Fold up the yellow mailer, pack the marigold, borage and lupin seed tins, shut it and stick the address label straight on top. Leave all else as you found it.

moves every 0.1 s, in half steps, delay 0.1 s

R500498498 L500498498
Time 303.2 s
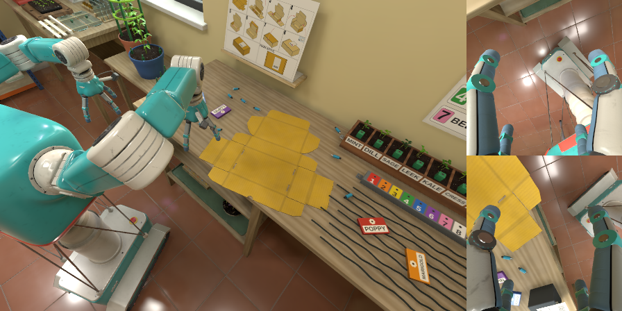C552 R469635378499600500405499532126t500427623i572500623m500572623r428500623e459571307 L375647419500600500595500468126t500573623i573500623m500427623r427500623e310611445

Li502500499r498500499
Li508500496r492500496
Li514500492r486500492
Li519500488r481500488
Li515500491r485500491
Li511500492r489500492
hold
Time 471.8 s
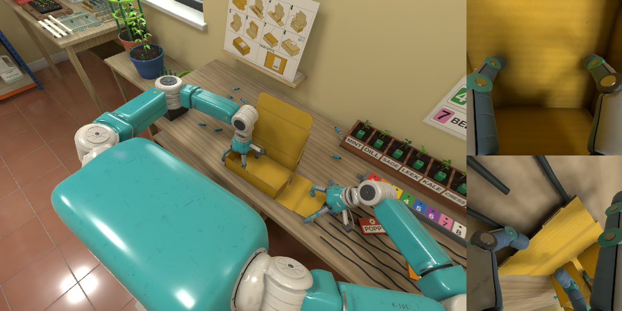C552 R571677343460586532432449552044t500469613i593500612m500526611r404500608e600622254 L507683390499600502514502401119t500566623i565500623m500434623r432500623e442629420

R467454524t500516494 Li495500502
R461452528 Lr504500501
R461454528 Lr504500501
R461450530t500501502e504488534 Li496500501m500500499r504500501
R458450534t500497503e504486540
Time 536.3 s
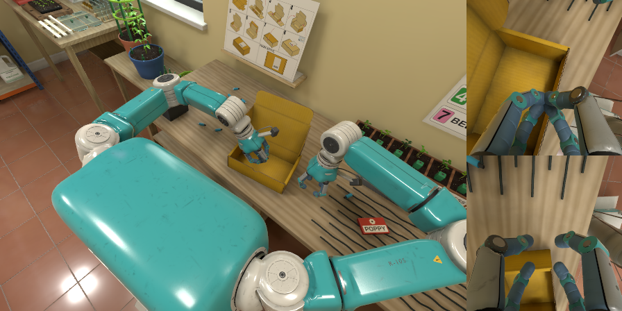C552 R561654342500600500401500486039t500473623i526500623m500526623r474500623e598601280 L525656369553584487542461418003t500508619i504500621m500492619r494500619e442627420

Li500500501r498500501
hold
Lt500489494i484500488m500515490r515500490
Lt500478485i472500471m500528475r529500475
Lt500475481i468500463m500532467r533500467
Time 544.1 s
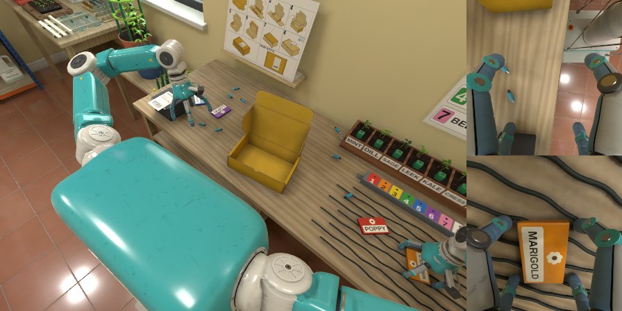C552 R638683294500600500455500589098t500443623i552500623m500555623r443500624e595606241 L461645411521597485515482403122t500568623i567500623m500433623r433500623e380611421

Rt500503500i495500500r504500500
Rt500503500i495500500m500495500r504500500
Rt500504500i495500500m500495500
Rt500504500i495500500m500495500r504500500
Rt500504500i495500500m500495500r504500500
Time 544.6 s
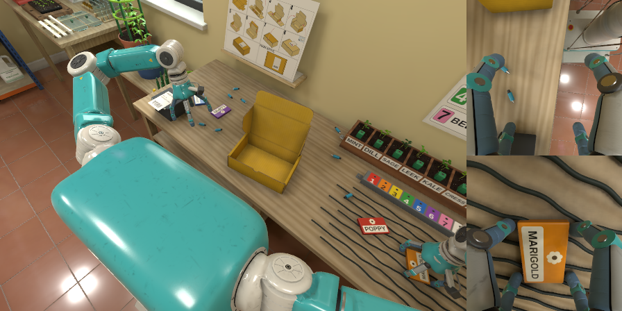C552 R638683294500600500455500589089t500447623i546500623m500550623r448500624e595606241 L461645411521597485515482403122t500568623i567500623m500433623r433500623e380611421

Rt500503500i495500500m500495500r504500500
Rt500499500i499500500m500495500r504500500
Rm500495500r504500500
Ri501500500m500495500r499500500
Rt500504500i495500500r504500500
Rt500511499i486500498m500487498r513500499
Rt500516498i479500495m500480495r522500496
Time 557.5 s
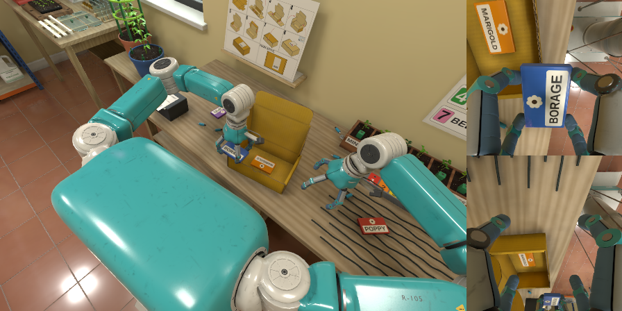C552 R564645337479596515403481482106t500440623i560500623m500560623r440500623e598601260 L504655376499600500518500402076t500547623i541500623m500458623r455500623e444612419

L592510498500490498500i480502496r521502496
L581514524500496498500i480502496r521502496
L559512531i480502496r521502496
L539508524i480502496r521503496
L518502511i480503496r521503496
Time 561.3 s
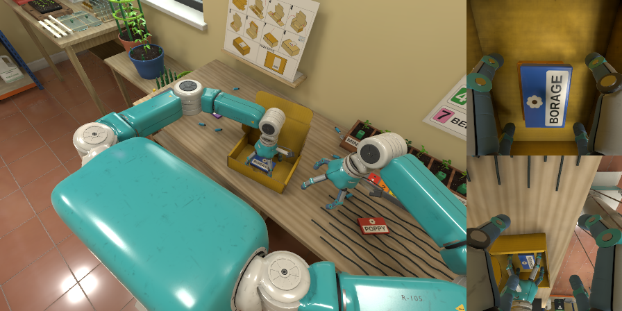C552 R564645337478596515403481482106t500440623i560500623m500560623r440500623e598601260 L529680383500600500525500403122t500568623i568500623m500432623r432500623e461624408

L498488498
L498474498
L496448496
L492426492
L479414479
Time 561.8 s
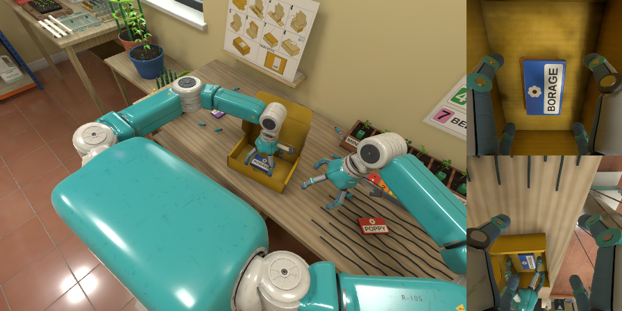C552 R564645337478596515403481482106t500440623i560500623m500560623r440500623e598601260 L529672382500600500525500403122t500567623i568500623m500432623r432500623e461621408

L460418464
L430436459500498500500
L404458463500492502500
L386476495500480502500
L381486526498468500500
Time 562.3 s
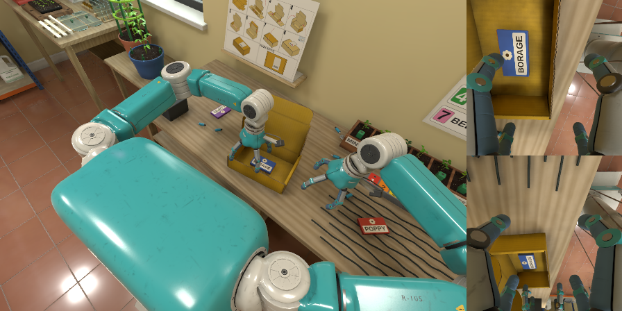C552 R564645337478596515403481482106t500440623i560500623m500560623r440500623e598601260 L508655375500600501532500405122t500567623i568500623m500432623r432500623e450611416

L379492550498460500500
L383494565500456502500
L400496581500454502500
L425496597500454502500
L449496614500452502500
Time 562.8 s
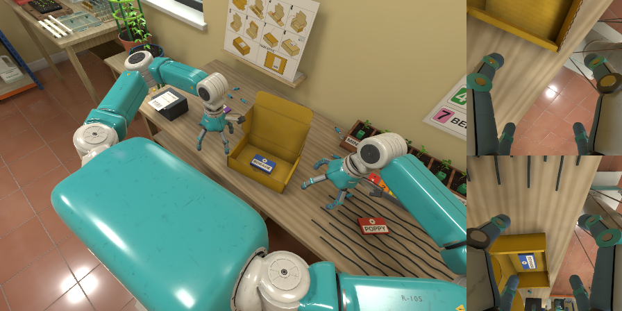C552 R564645337478596515403481482106t500440623i560500623m500560623r440500623e598601260 L481654391501600500564500423122t500567623i568500623m500432623r432500623e423611426

L470498627500452502500
L492500632500452500500
L508500633500452500500
L520500631500452500500
L528502631502452500500
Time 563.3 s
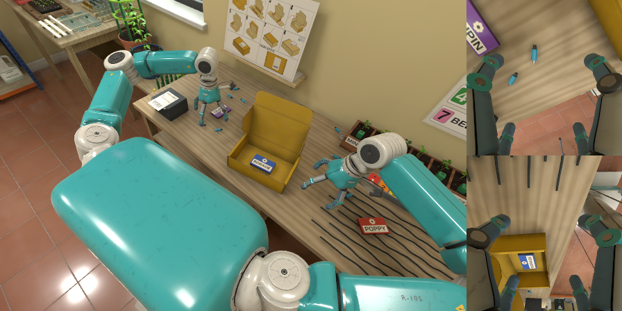C552 R564645337478596515403481482106t500440623i560500623m500560623r440500623e598601260 L477654426500600499591500460122t500567623i568500623m500432623r432500623e406612427

L532502632502452500500
L530506624502454500500
L524522595502464500500
L515540563502476500500
L508542532
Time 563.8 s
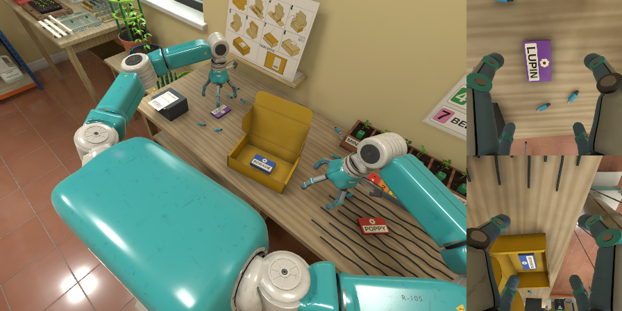C552 R564645337479596515403481482106t500440623i560500623m500560623r440500623e598601260 L484660459500600499600500500122t500567623i568500623m500432623r432500623e420615426

L504536510
L502520498502500498500
hold
hold
hold
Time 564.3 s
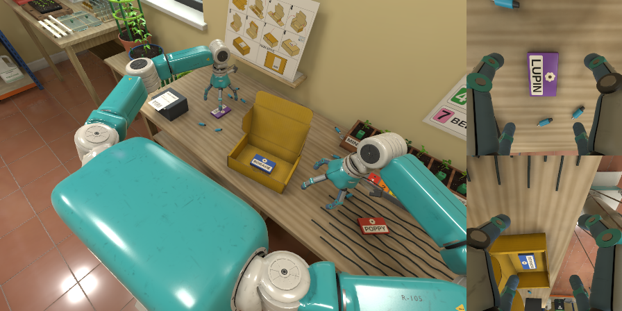C552 R564645337478596515403481482106t500440623i560500623m500560623r440500623e598601260 L484665460500600500600500501122t500567623i568500623m500432623r432500623e421618426

hold
L498512498t500495500i495500500m500505500r505500500
L498532498
L498554500i495500500m500505500
L498562500500502500500t500498500i495500500m500505500r504500500
L498556500t500498500i495500500m500505500r504500500
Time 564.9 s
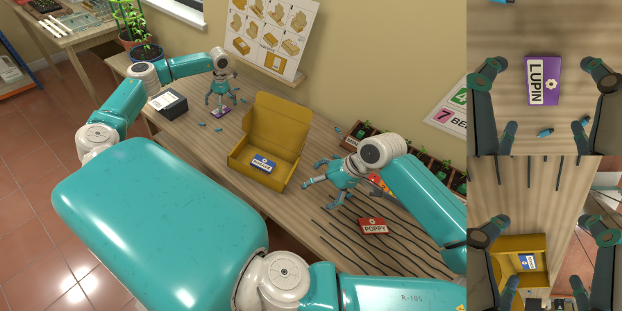C552 R564645337478596515403481482106t500440623i560500623m500560623r440500623e598601260 L484676460500600500600500501111t500562623i562500623m500438623r438500623e420623426

L500540500t500498500i495500500m500505500r504500500
L500524498t500497500i495500500m500505500r504500500
L498514498t500497500i495500500m500505500r504500500
L498506498t500497500i495500500m500505500r504500500
Lt500497500i495500500m500505500r505500500
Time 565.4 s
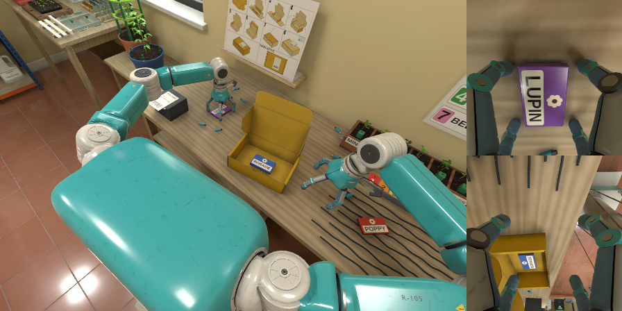C552 R564645337478596515403481482106t500440623i560500623m500560623r440500623e598601260 L484684460500600500600500500101t500558623i555500623m500445623r443500623e420626426

Lt500496500i495500500m500506500r505500500
Lt500496500i495500500m500506500r505500500
Lt500496500i495500500m500506500r505500500
Lt500496500i494500500m500506500r505500500
Lt500496500i495500500m500506500r505500500
Lt500496500i495500500m500505500r505500500
Lt500496500i495500500m500505500r505500500
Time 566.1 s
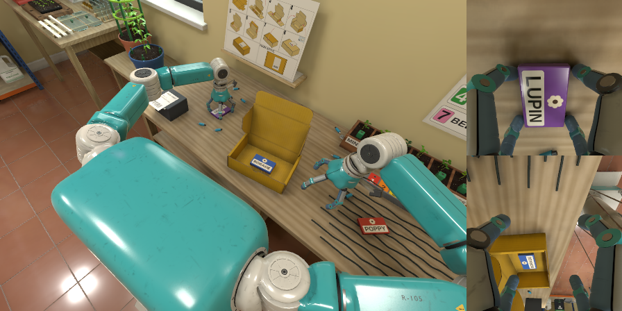C552 R564645337478596515403481482106t500440623i560500623m500560623r440500623e598601260 L484683460500600500600500500085t500551623i547500623m500453623r452500623e420626426

Lt500496500i495500500m500500501r500500499
Lt500496500i495500500r499500500
Lt500499500i497500500m500504500r504500500
Lt500493500i489500499m500513499r514500499
Lt500488499i481500497m500521496r522500497
Lt500485498i478500496m500523495r523500496
hold
L500496500
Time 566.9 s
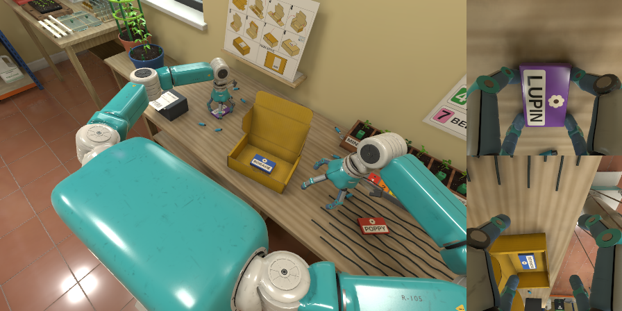C552 R564645337478596515403481482106t500440623i560500623m500560623r440500623e598601260 L484683460500600500600500500075t500546623i542500623m500457623r455500623e420626426

L498486498
L498470498
L498446500
L500428498
L500410496
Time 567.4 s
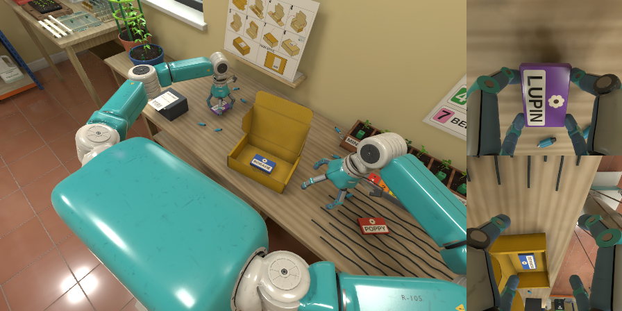C552 R564645337478596515403481482106t500440623i560500623m500560623r440500623e598601260 L484673460500600500600500500075t500546623i542500623m500457623r455500623e420621427

L497404488500504500500
L490418459500516500500
L482444425500528502500
L475468395500538500500
L472484375500544500500
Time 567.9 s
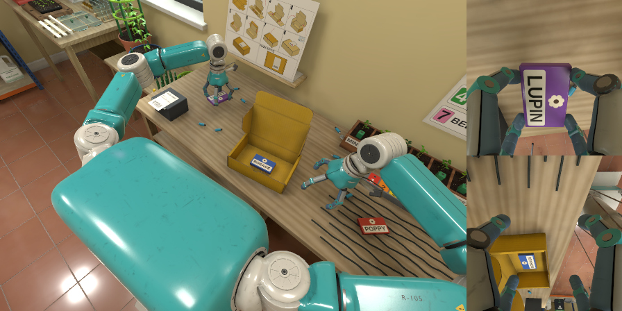C552 R564645337478596515403481482106t500440623i560500623m500560623r440500623e598601260 L482656449500600500599500485075t500546623i542500623m500457623r455500623e415614427

Re500500498 L470490368500546500500e456490500
L472490367498546500500e468490498
L482492367498548500500e490494500
L494494368498548500500e522496499
L512496364498548502500e552496500
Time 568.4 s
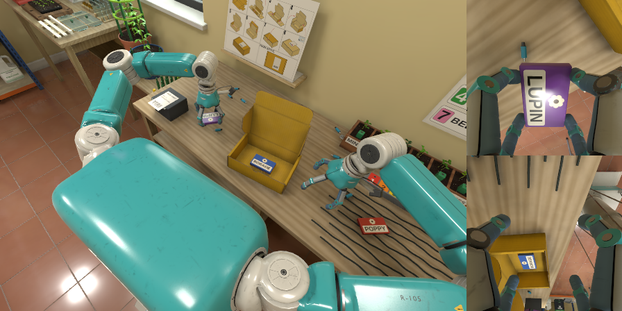C552 R564645337478596515403481482106t500440623i560500623m500560623r440500623e598601260 L476654413500600500583500444075t500546623i542500623m500457623r455500623e405611427

L528498369500548502500m499521495
L551500386500546500500m499521495
L575498403498544500500m499521496
L596500418498544500500m499521496
L611502433500542500500m499521496
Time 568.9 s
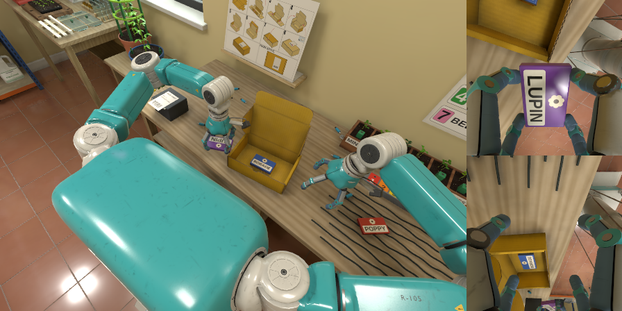C552 R564645337479596515403481482106t500440623i560500623m500560623r440500623e598601260 L490654382500600500551500414075t500546623i542500623m500457623r455500623e428611425

L615504449500538498500m498521496
L610508465498532498500m498521495
L600512495500520498500m498521495
L585514524500508498500m498521495
L561512531m498521496
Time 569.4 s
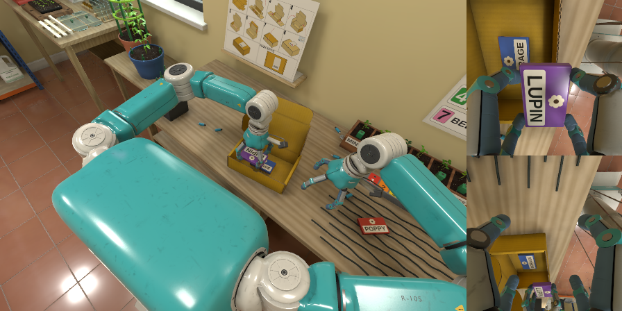C552 R564645337479596515403481482106t500440623i560500623m500560623r440500623e598601260 L521658376499600500525500403075t500546623i542500623m500458623r455500623e459613410

L539508526m498521496
L519502513m498521496
Lm498521495
Lm498521495
Lm498521495
L500500500m498521496
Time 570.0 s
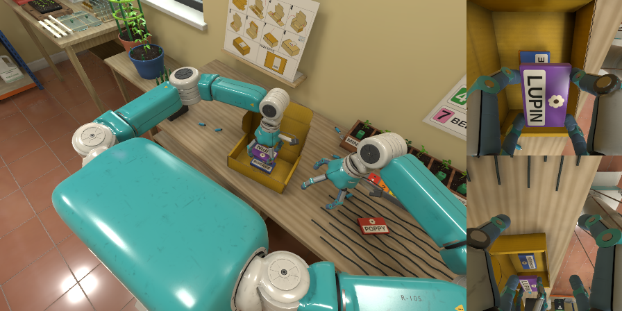C552 R564645337478596515403481482106t500440623i560500623m500560623r440500623e598601260 L527659379500600500525500403075t500546623i542500623m500458623r455500623e461613408

L504512506m498521496
L505530512m498521496
L507552512m498521495
L506564510m498521495
L504558506m498521495
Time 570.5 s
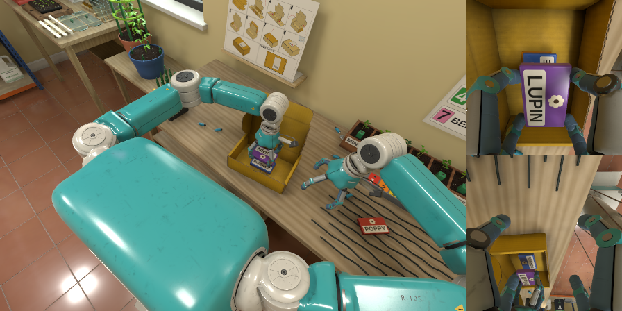C552 R564645337478596515403481482106t500440623i560500623m500560623r440500623e598601260 L528666381500600500525500403075t500546623i542500623m500457623r455500623e461617408

L500542502m498521496
L500522498m498521496
L500510498m497521496
Lm497521495
Lm497521495
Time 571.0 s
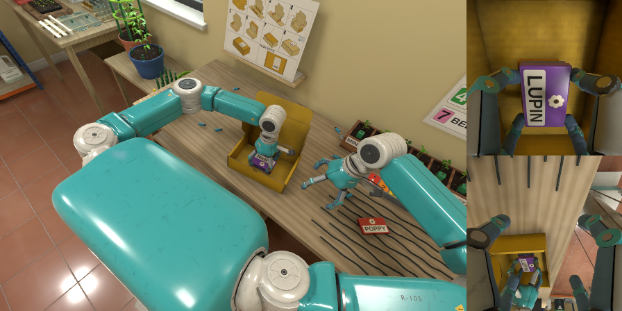C552 R564645337478596515403481482106t500440623i560500623m500560623r440500623e598601260 L529677382500600500525500403075t500546623i542500623m500457623r455500623e461623408

Lm497521496
Lm497521496
R500498502t500504500i496500500m500497500r503500500 Lt500490499i485500497m498516497r517500498
R513504515502498504500t500512500i489500500m500489500r511500500 Lt500497500i495500500m499505500r506500500
R530512533506494508500i489500500m500489500r511500500 Lt500501500i501500500m500499500r499500500
R551520556509492512500t500509500i489500500m500489500r511500500 L498490498t500502500i502500500m500498500r498500500
R563524571511490517500i488500500m500489500r511500500 L498476498t500503500i503500500m500497500r497500500
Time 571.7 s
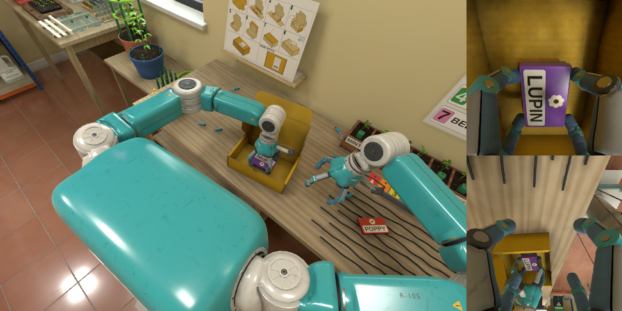C552 R567646341475595517404479480089t500450623i552500623m500552623r448500623e599603262 L529677382500600500525500403077t500547623i543500623m500456623r454500623e461623408

R555522563509492514500t500503500i488500500m500488500r511500500e506526542 L494448496t500504500i504500500m500496500r496500500
R538516544508494510500t500504500i488500500m500488500r512500500 L490422490500502500500t500511500i514500500m500487500r489500500
R519504521t500506500i488500500m500488500r512500500 L483404483t500508500i512500500m500489500
Rt500511500i488500500m500488500r512500500 L477396481t500505500m500492500r494500500
Rt500512500i494500500m500494500r506500500 L469392483504500496500i503500500
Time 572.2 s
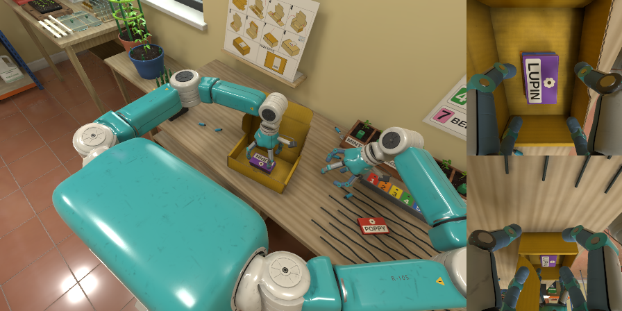C552 R579651355463590521409469472066t500457623i536500623m500536624r464500624e600609271 L527662381500600500525500403098t500557623i554500624m500446623r445500624e461615408

Rt500512500i494500500m500494500r506500500 L465392488508498492500
Rt500503499i494500498m500494498r507500498 L460396494513498485500e459418510
Rt500512496i478500492m500478492r523500492 L460400496515500481500e451416510
Rt500503499i497500499m500496499r504500499 L466422498513500485500e460440506
Rt500512497i487500495m500487495r513500495 L476448499509500488500e474468505
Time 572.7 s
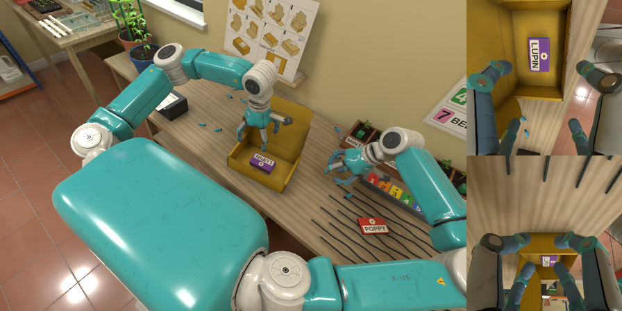C552 R579651355463591521409470472039t500470622i522500622m500523622r477500622e600609271 L518633378511599509526506404101t500557623i557500624m500443623r443500623e452595411

R500498500t500499502i510500503m500510503r490500503 L488474499
Ri509500503m500509503r491500503 L496490500502500498500
hold
hold
hold
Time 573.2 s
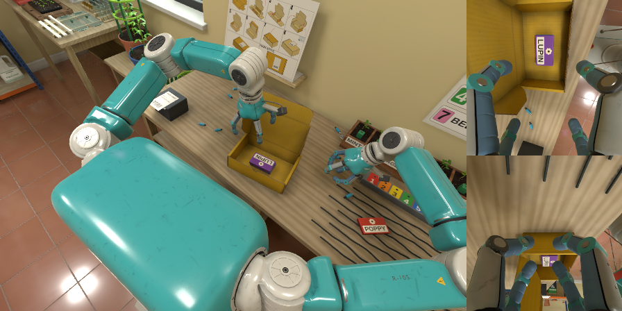C552 R579651355463591521409470472037t500474623i524500623m500525623r476500623e600609271 L515627378516598513526509404101t500557623i557500624m500443623r443500623e448591411

hold
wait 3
B496500500
R500496498 B486500500
R496494496502500500500 B478500500
B480500500
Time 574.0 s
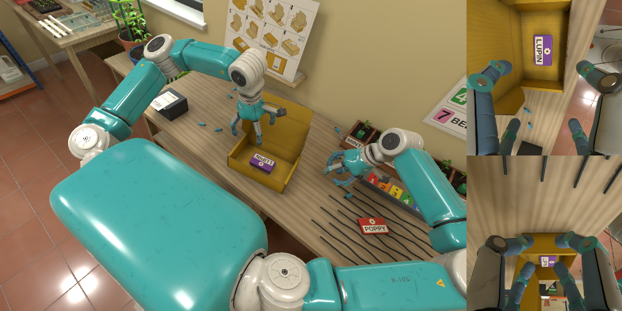C552 R578652353463591521409470472039t500474623i526500623m500526623r474500623e599609269 L513627377516598513526508404101t500557623i557500624m500443623r443500623e447591409

B490500500
hold
hold
hold
hold
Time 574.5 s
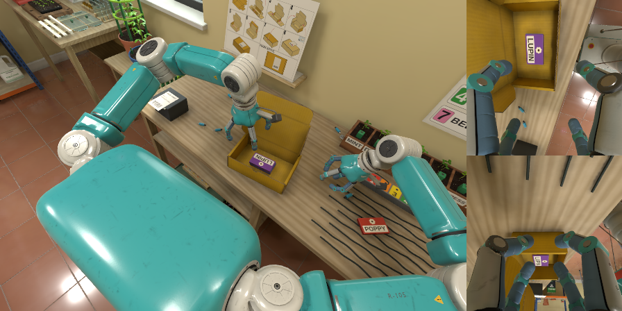C552 R575651349463590522409470472039t500474623i526500623m500526623r474500623e596609264 L510627372516598513526508404101t500557623i557500624m500443623r443500623e444591405

hold
hold
hold
R496496500 L500494500t500498500m500501500
R484500505502500504500 L506486508504500498500t500489500i492500500m500509500r508500500
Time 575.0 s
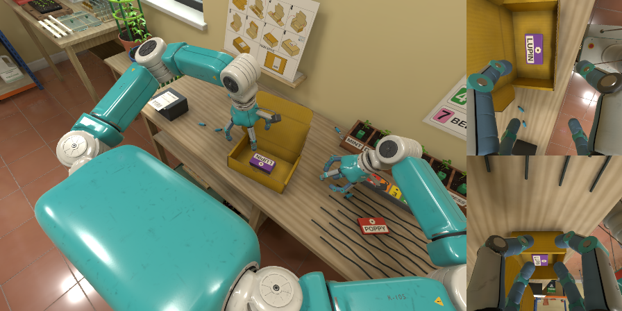C552 R574651348463590522409470472039t500474623i526500623m500526623r474500623e596609264 L510627372516598513526509404101t500557623i557500624m500443623r443500623e444591404

R465504512506500508500 L515474519508500498500t500487500i489500500m500512500r511500500
R443508521511500515500 L529454531516500497500i489500500m500512500r511500500
R427512529513500521500 L540438544520500495500i489500500m500512500r511500500e505446468
R418514532513500523500 L544432552522498493500t500498500i489500500m500512500r512500500e504442464
R418512530513500523500 L543432556522498491500t500497500i488500500m500512500r512500500
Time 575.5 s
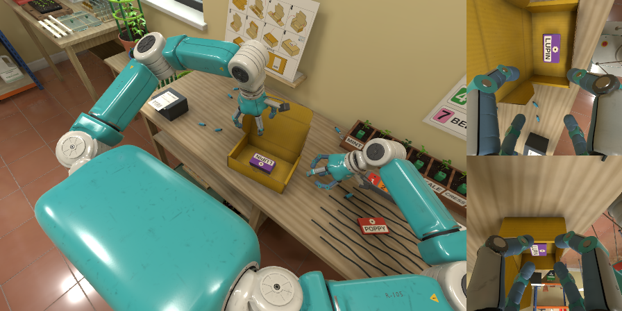C552 R563653353454584527413462469039t500474623i526500623m500526623r474500623e596612266 L516618379518596523526518405075t500544623i546500624m500456623r454500623e445584400

R435510523511500519500 L543452558518500495500t500494500i488500500m500512500r512500500
R457506516507500512500 L543472560514500497500t500488500i487500500m500508500r512500500
R480502507504500506500 L541492562t500488500i494500500m500506500r506500500
R492498502 L537506562t500488500i494500500m500504500r506500500
L528510547t500492498i486500496m500515496r514500496
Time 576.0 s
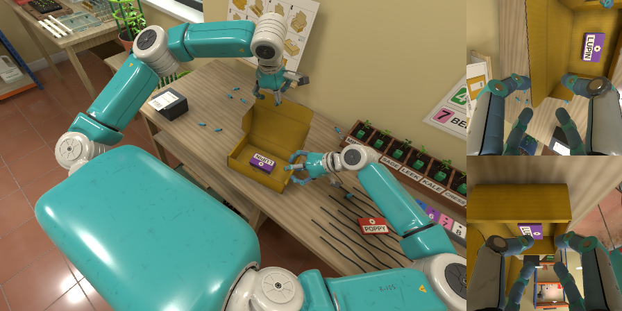C552 R548656359442574534419453466039t500474623i526500623m500526623r474500623e596618271 L528607396522591537528530409050t500534624i530500624m500470623r471500624e450579394

L519506531t500497500i497500500m500502500r502500500
L507500514t500499500r499500500
L502498502i505500501
hold
hold
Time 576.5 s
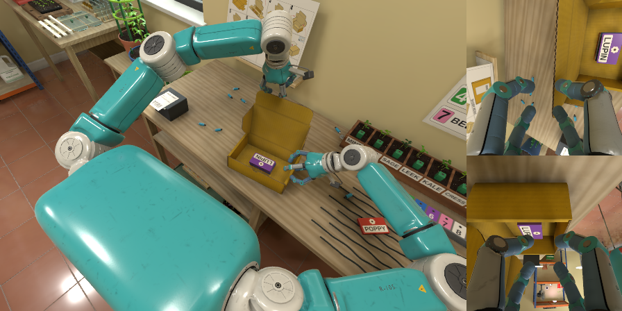C552 R548656359442574534419453466039t500474623i526500623m500526623r474500623e596618270 L533609404522590537528530409039t500527623i525500623m500475623r475500623e453581393

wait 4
L498496498
hold
hold
R494504500e500496502 L498508498
R490510504 L496520498
R488518505 L496536498
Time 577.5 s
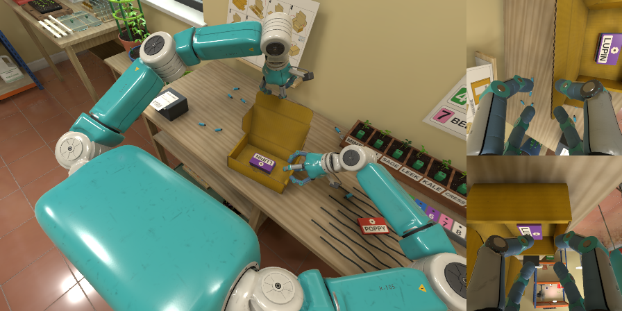C552 R547657359442574534419453466039t500474623i526500623m500526623r474500623e596618271 L533611404522590537528530409039t500527623i527500623m500474623r474500623e452582393

R486524505 L496542498
R488526501 L498538498502500498500
R494520500 L498524498
R498514498 L498512498500500500500
R498510498 L498502498
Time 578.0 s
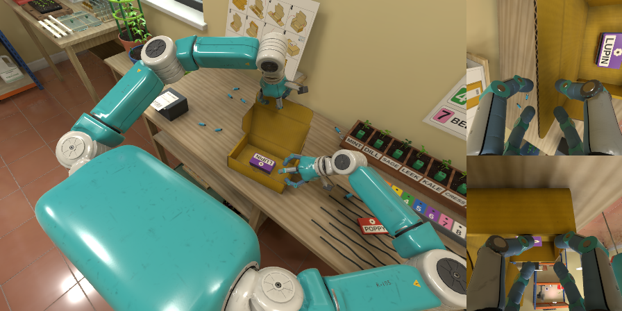C552 R545663360442574534419453466038t500475623i526500623m500526623r474500623e596621272 L532620404523590538528531409039t500527623i527500623m500474623r473500623e451586397

Rt500498501
R500508498t500497501i503500501
Rt500496502i504500502
hold
Rt500495502i505500502
Rt500494502
R500508498500500500500i506500502 L502498500
Rt500493502
Ri507500502
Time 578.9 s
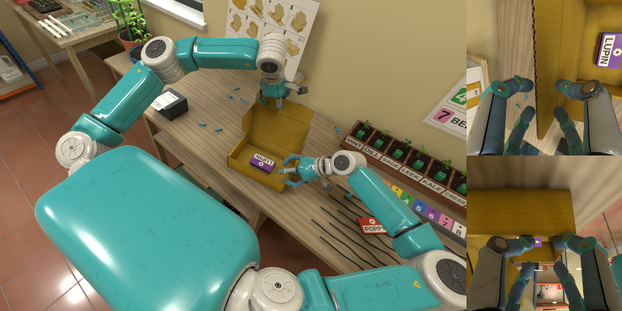C552 R544663360442574534419453466037t500476623i524500622m500526623r474500623e596621272 L532621404522590537528531409039t500527623i527500623m500474623r473500623e451587397

Rt500492502i508500502
Ri508500503
Rt500491502i509500503
Lt500495500i495500500m500505500r505500500
Rt500490502i510500503
Lt500495500i495500500m500506500r505500500
Ri511500503 Lt500495500i495500500m500506500r505500500
Rt500490503 Lt500495500i495500500m500506500r505500500
Rt500489503i512500503 Lt500495500i495500500m500506500r505500500
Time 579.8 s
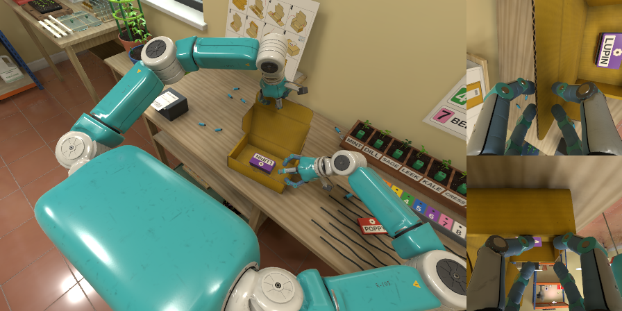C552 R544663360442574534419453465038t500475622i524500623m500526623r474500623e596621272 L532621404522590537528531409026t500520623i521500623m500480623r479500623e451587397

Lt500495500i495500500m500506500r505500500
Ri513500503 Lt500495500i495500500m500506500r505500500
Rt500489503 Lt500495500i495500500m500506500r505500500
Ri513500503 Lt500495500i494500500m500506500r505500500
Rt500488503i514500503 Lt500495500i494500500m500506500r506500500
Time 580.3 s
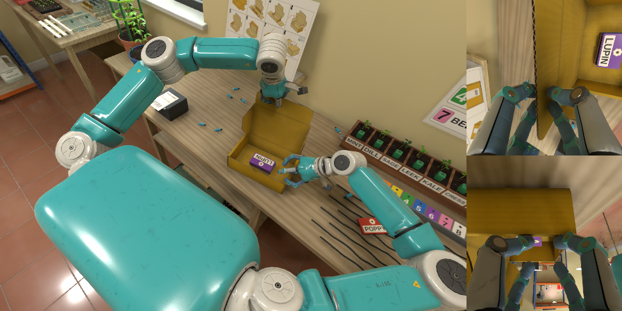C552 R544663360442574534419453465038t500475623i525500623m500526623r474500623e596621272 L532621404522590537528531409012t500513623i515500623m500488624r485500623e451587397

Lt500500499i494500500m500502499r506500500
Lt500498499i497500499m500505498r503500499
Ri514500503 Lt500492496i488500493m500514492r512500493
Lt500486493i480500487m500522486r520500487
Lt500484490i476500483m500527481r526500482
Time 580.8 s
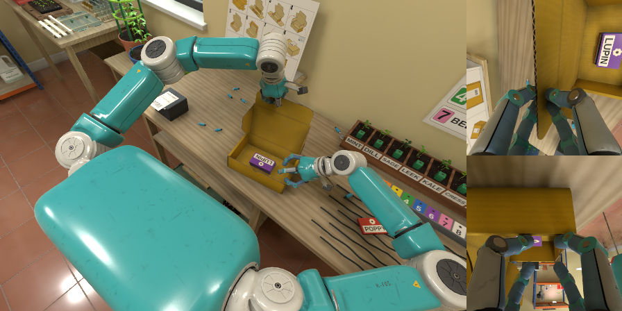C552 R544662360442574535419453465039t500474623i525500623m500526623r474500623e596621272 L532620404522590537528531409006t500510623i511500624m500490624r488500624e451587397

Rt500488502i515500502 Lr525500483
Li478500484m500525482r524500483
hold
Rt500488503 Li479500485
hold
Rt500489503i515500503
R502512498 L498496498504500498500
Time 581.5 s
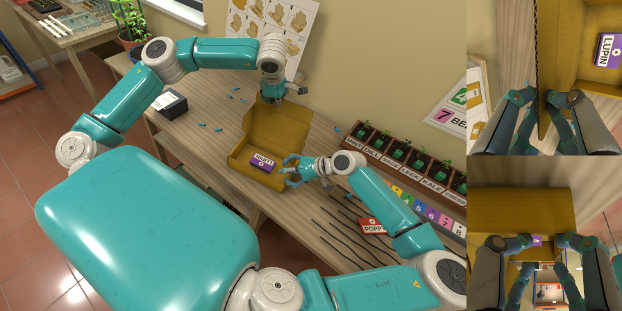C552 R544662360442574535419453465040t500473623i527500623m500526623r474500623e596621272 L532621404522590537528530409003t500508622i509500623m500492624r489500623e451587397

Ri514500503 L496498494506500496500
Rt500490502 L494498490508500494500
L493500488510500494500
L493502486510500494500
Rt500491502 L493504486510500494500
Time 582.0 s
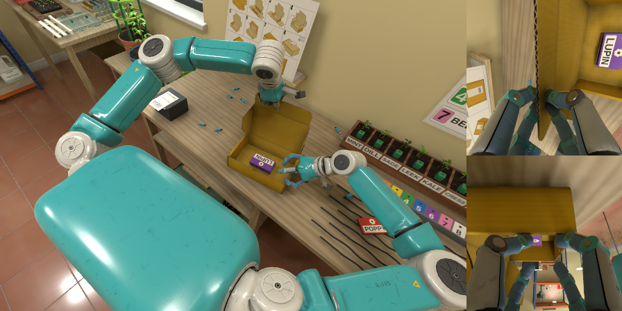C552 R544662360442574535419453465040t500473623i527500623m500526623r474500623e596621272 L531621401525587542529535411003t500508622i509500623m500492624r490500623e449586398

L493508488510500494500
L492512490510500494500
Rt500492502 L494518490514500493500
L496526492519500489500i479500486r522500485
L496534494525500485500
